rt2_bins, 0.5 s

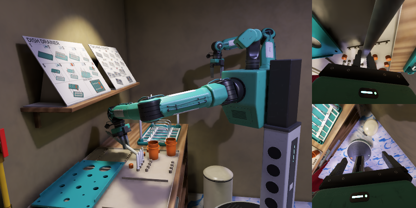R 399 -178 425, 0 0 -100, 0 -100 0, 110. L 500 576 70, -32 -7 -94, 23 -97 0, 17. Base. Camera -530 1232 546, 74 -64 -19, -66 -75 -4

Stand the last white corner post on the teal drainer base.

0 128 128 128 128 128 128 0 123 95 142 137 86 68 233 128 128 128
